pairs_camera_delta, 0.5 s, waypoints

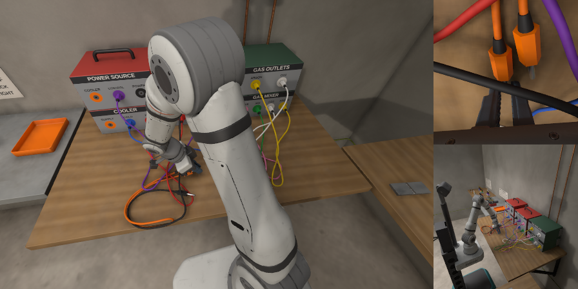R -71 90 747, 46 46 75, -35 -68 64, 12. Base. Head -15 47. Camera 624, 0 -69 -73

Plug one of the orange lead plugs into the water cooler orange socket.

position x=+0 y=+1 z=+1 rotation rx=+0.0 ry=-0.1 rz=+0.0 grip=+19
